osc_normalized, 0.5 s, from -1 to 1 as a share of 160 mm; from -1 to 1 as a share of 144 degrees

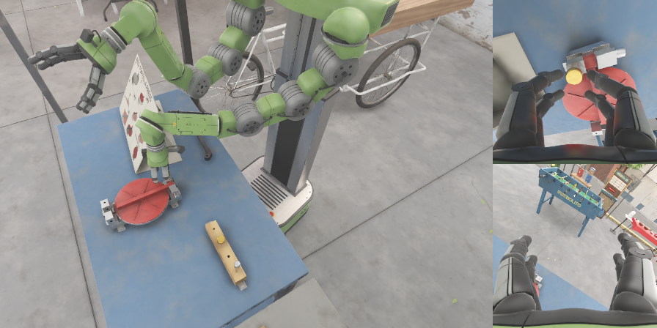R 754 -156 1318, 93 -3 -36, 15 -88 46, 126, tips 18 -74 147, 18 74 147, -18 74 147, -18 -74 147. L 616 -78 901, 6 -4 -100, 56 83 0, 34, tips 19 25 147, 18 -25 146, -18 -25 147, -18 25 147. Base. Camera 858 557 1768, -45 -41 -79, -71 70 4

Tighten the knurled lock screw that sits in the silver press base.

[0.000, 0.000, 0.000, 0.000, 0.000, 0.000, -1.00, 0.000, 0.000, 0.000, 0.000, 0.000, 0.000, 0.000, 0.000, 0.000, 0.000, 0.000, 0.000, -0.016, 0.112, -0.002, 0.001, 0.000, 0.441, 0.45, 0.000, 0.000, 0.000, 0.000, 0.000, 0.000, 0.000, 0.000, 0.000, 0.000, 0.000, 0.000, 0.000, 0.000, 0.000]
